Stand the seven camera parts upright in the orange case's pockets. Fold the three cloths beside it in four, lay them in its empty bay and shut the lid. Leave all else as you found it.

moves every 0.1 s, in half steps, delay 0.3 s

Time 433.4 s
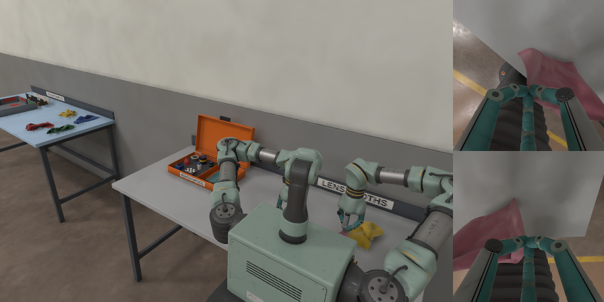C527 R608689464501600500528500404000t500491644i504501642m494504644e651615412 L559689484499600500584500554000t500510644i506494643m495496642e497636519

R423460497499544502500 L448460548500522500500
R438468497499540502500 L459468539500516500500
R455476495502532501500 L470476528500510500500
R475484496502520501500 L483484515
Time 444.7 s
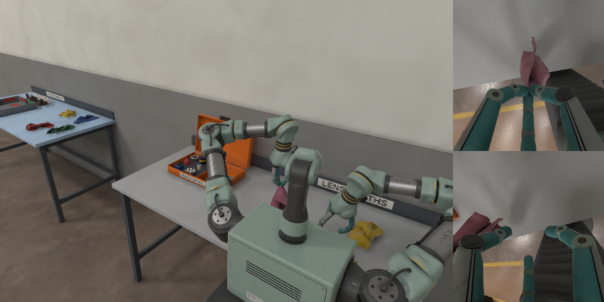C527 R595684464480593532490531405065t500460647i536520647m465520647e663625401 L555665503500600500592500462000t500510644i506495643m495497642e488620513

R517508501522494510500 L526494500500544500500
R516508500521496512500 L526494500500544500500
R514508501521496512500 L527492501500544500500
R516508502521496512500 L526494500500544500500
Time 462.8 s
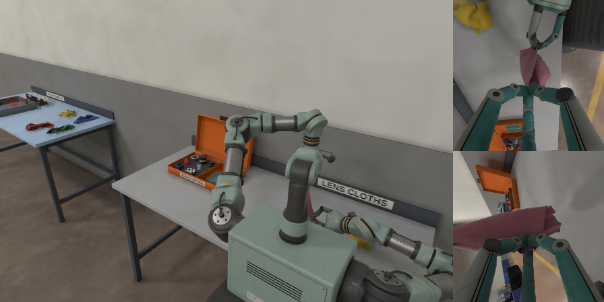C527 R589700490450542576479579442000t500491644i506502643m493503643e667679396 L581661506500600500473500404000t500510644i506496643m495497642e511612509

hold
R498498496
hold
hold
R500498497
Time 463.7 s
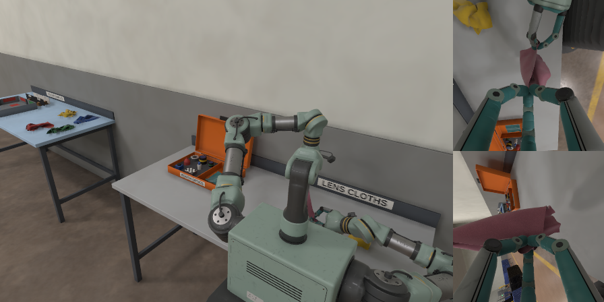C527 R589700490450542576479579442000t500491644i506502643m493504643e667679396 L581661506500600500473500404000t500510644i506496643m495497642e511612509

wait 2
R500494497 L498500499
R501490496 L498502499498498499500
R503484493497500498500 L497504500497498498500
R504480488494498498500 L498504503494498495500
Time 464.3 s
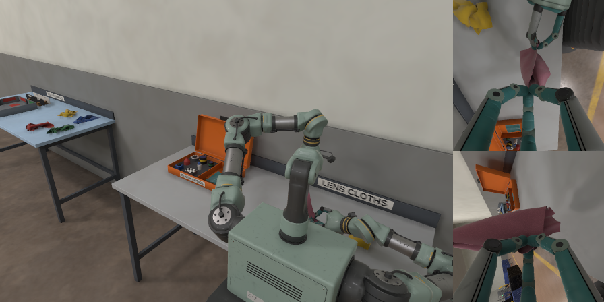C527 R589700490450542576479579442000t500491644i506502643m493504643e667679396 L581661506500600500473500404000t500510644i506496643m495497642e511612509

R507476485491498495500 L495506506491496495500
R511470483491498493500 L495506509489494494500
R513466480489498491500 L494508511486494492500
R517462478488498490500e515424494 L494508511485494490500
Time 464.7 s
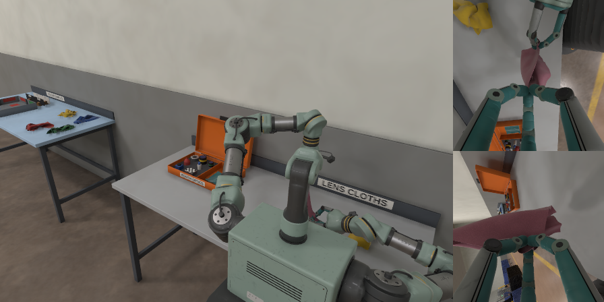C527 R590698489450544575480578440000t500491644i506502643m493504643e669676395 L581662507501600498474498403000t500510644i506496643m495497642e510613511

R519456477488498490500 L493512512483492489500
R519452477486496489500 L493512512483492489500
R520450478483496489500 L494514511482490488500
R523446477482496488500 L494516511480490487500
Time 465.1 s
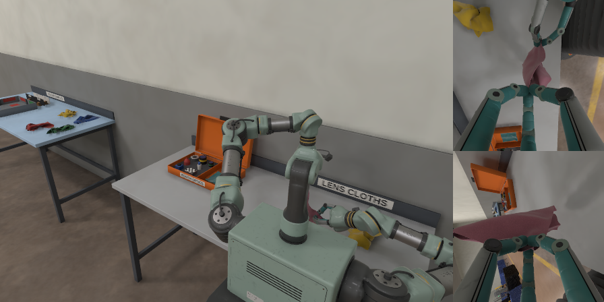C527 R592693486452551571484575436000t500491644i506502643m493504643e671665395 L580664509506599491477492403000t500510644i506496643m495497642e507617513

R523444477480496487500 L494518508477490487500
R522442479481496485500 L495518506477490487500
R521438481481496485500 L496520502477490487500
R520438485481496485500 L497520500477490487500
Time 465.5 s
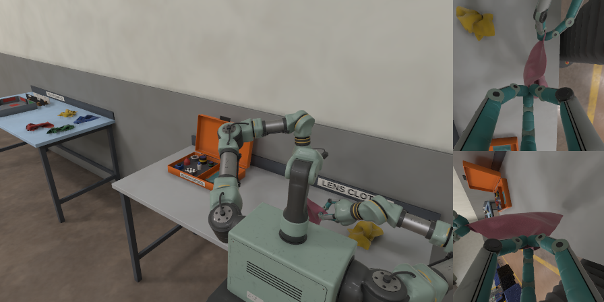C527 R595687483453558567489571430000t500491644i506502643m493504643e672655394 L580666510512598483481485403000t500510644i506496643m495497642e504622515

R517436488480496487500 L500522497477490487500
R517436491480496487500 L501524496477490484500
R515436494482496488500 L502524491478490485500
R512438497483496486500 L504524488478490485500
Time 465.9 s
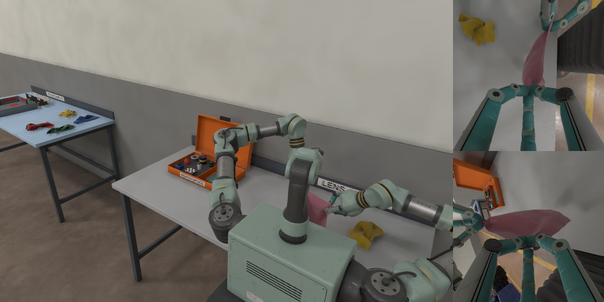C527 R600677480458569558496563422000t500491644i506502643m493504643e670640393 L580670511521593470485473405000t500510644i506496643m495497642e499630518

R508440499483496486500t500510495 L507522485479490488500
R507442501484496488500 L508520483479490488500
R505446504484496488500 L509518482480492489500
R503452505486498489500m515492491 L509514482482492488500
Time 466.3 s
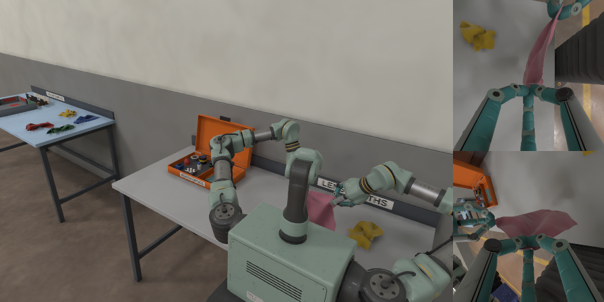C527 R602668479462578550502555416000t500491644i506502643m493504643e667630395 L581674510530587461487463408000t500510644i506496643m496497642e495638519

R501458506488498490500 L509512482483492489500
R501462506489498491500i485493491 L509510482485494490500
R499468504489498494500t500510494 L508510483488494493500
R500472503492498494500 L510506485489496494500
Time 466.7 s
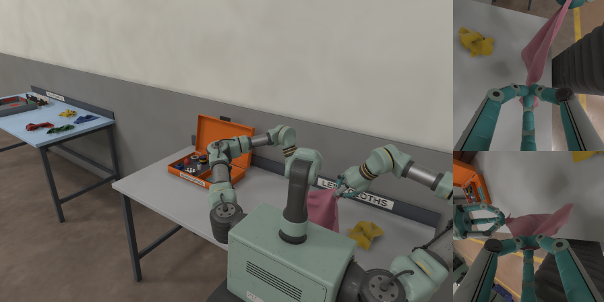C527 R603661480466584543507547412000t500491644i507502643m493504643e663622399 L582676507537581454489454412000t500510644i506496643m496497642e493644520

R499480502494498495500t500511494m515491490 L507504488
R500484500 L506502489495498496500
R500490500497500498500
hold
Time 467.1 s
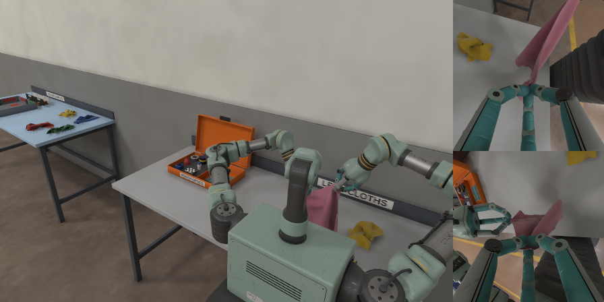C527 R603656481469587538509542410000t500491644i506502644m493504644e659617401 L584678505541576449490448415000t500510644i506496643m496497642e492647521

hold
hold
hold
hold
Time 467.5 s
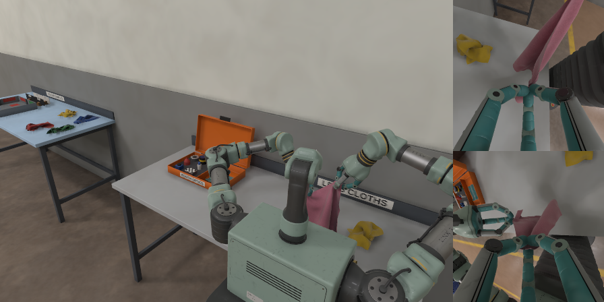C527 R603655482470588536510541409000t500491644i507502644m493504644e658616402 L584679504543574448490447416000t500510644i506496643m496497642e492648521

hold
R502498494 L501496496
hold
hold
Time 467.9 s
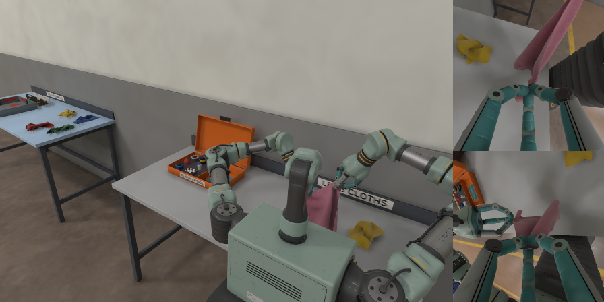C527 R604655482470588536510540409000t500491644i507502644m493504644e658616402 L585679504543574448490447416000t500510644i506496643m496497642e491648521

hold
hold
hold
hold
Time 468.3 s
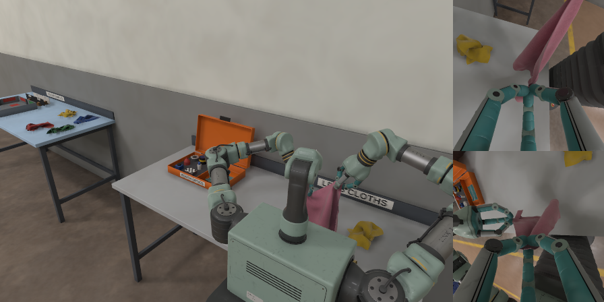C527 R604655481470588536510540409000t500491644i507502644m493504644e658616402 L585678504543574448490447416000t500510644i506496643m496497642e492648521

hold
hold
hold
Lt500490495i489507493m510506494
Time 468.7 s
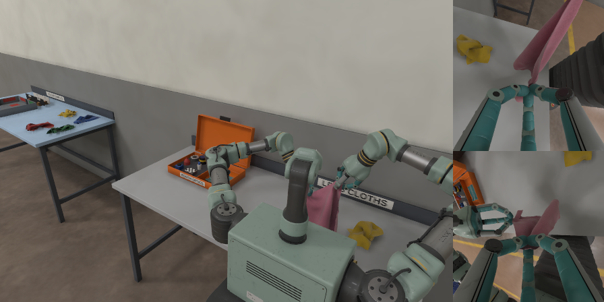C527 R604655481470588536510540409000t500491644i506502644m493504644e658616402 L585678504543574448490447416000t500510644i506496643m496497642e492648521

Lt500503499i502500499m497498500
Lt500521502i519489503m479488504
Lt500527502i527485503m474485504
Lt500526502i525485503m473485503
Lt500513500m484491501
Lt500505500
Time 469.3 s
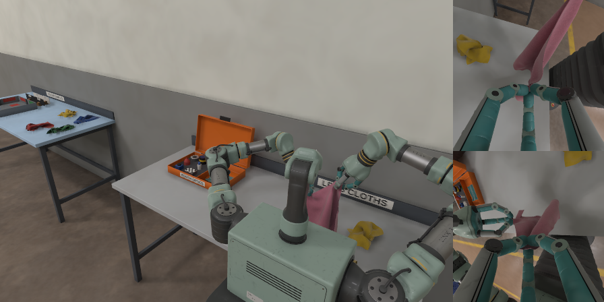C527 R604655481470588536510540409000t500491644i506502644m493504644e658616402 L585678504543574448490447416019t500521645i514492644m486492644e492648521

hold
hold
hold
hold
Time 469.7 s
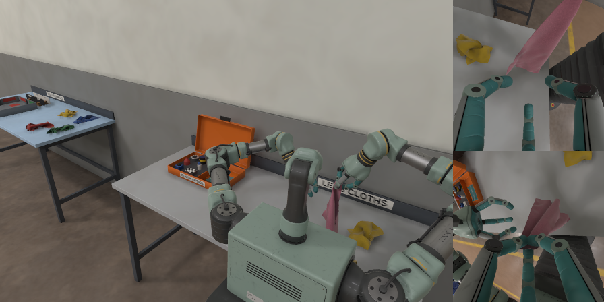C527 R604655481470588536510540409000t500491644i506502644m493504644e658616402 L585678504543574448490447416063t500540646i534480646m466481646e492648521

hold
L500496497
L496490502
L492484507
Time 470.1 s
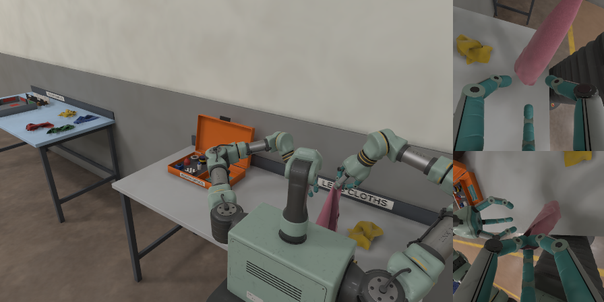C527 R604655481470588536510540409000t500491644i506502644m493504644e658616402 L585678504543574448490447416064t500540646i535480646m466480646e492648521

L488476511
L484472513
L485470516
L485472516
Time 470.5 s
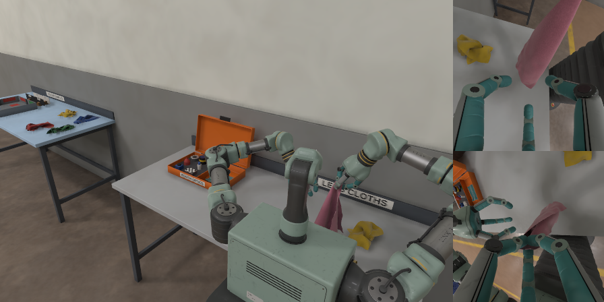C527 R604655481470588536510540409000t500491644i506502644m493504644e658616402 L584677505543574448490447416064t500540646i535480646m466480646e491647521

L485480516499498502500
L484488513495496503500
L487496510489490507500
L489502507483486512500
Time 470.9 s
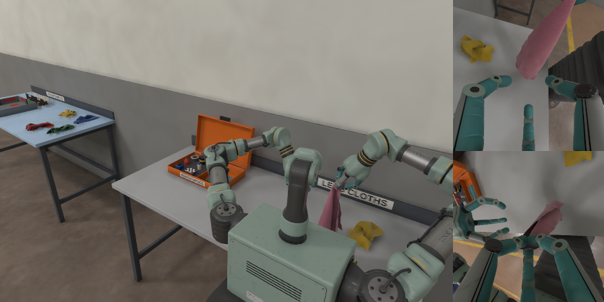C527 R604655481470588536510540409000t500491644i506502644m493504644e658616402 L582673508543574448490447416064t500540646i535480646m466480646e490645520

L492510504478480515500
L492518504472476519500
L493526502468472521500
L493530502467470522500
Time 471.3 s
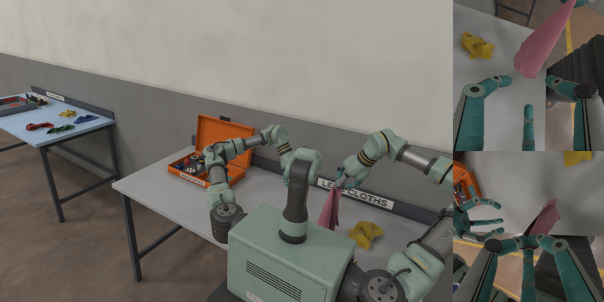C527 R604655481470588536510540409000t500491644i506502644m493504644e658616402 L580673510543573446496442419064t500540646i535480646m466480646e489646520

L493532502467470522500
L493532502467470522500
L492532501467470522500
L492534501467470522500
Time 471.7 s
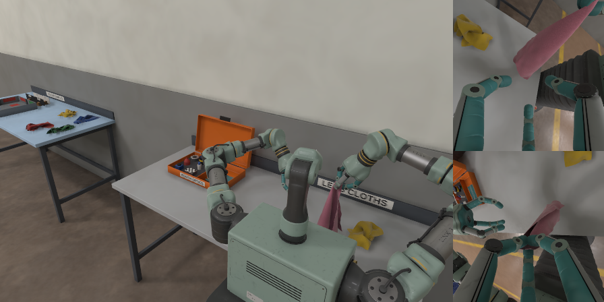C527 R604655481470588536510540409000t500491644i506502644m493504644e658616402 L579677511543568441515430430064t500540646i535480646m466480646e488650520

L492534501465470521500
L493534502465470521500
L493534502465470521500
L493532502467472522500
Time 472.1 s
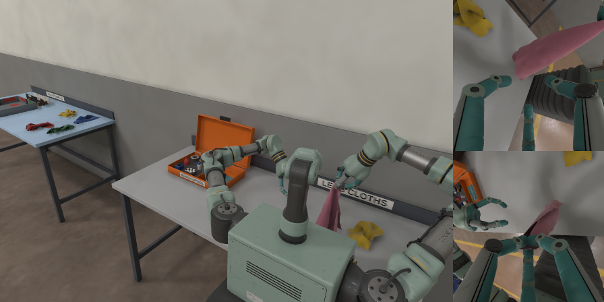C527 R604655481470588536510540409000t500491644i506502644m493504644e658616402 L577682511545562436533421448064t500540646i535480646m466480646e486654520

L492534501467472522500e490524497
L492532501467472522500e490520497
L492534501468470521500
L492532501468470521500
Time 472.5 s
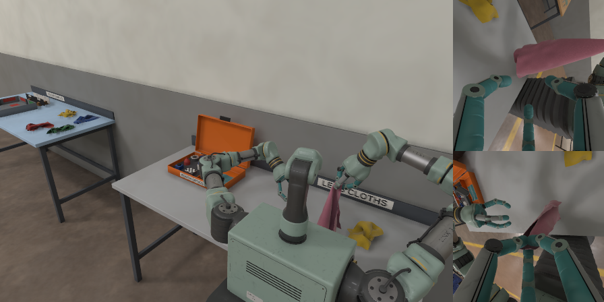C527 R604655481470588536510540409000t500491644i506502644m493504644e658616402 L576688512549555432549418470064t500540646i535480646m466480646e484659520

L492534501467470522500
L493530499468472521500
L493528499472474519500
L494522501476478514500
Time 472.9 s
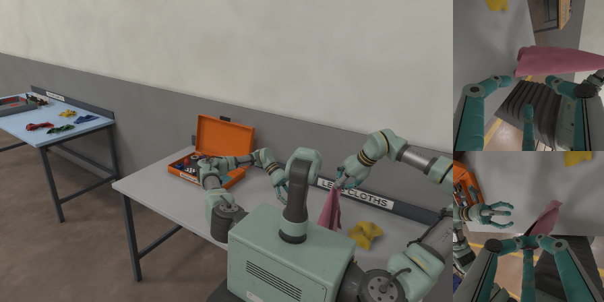C527 R604655481470588536510540409000t500491644i506502644m493504644e658616402 L575693513554549431561421493064t500540646i535480646m466480646e481662519

L496516499483484512500
L497510498489490507500
hold
hold
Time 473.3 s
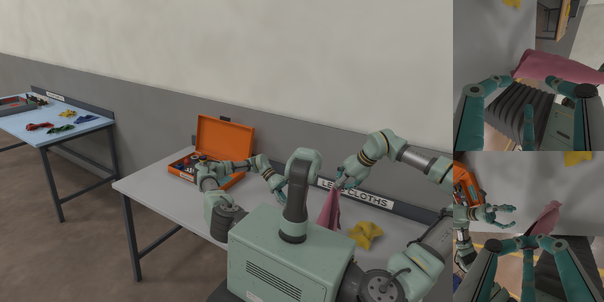C527 R604655481470588536510540409000t500491644i506502644m493504644e658616402 L574697513558544432568428512064t500540646i535480646m466480646e479665518

hold
hold
L501496496500500500500
hold
